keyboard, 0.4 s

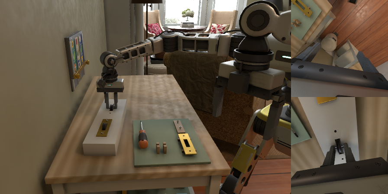R -152 419 902, 0 100 0, -100 0 2, 26. L 205 234 423, 0 100 0, 59 0 -81, 110. Base. Camera 483, 0 39 92, 100 0 0

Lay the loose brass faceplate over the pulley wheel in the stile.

R> d18 r33 s14 z34
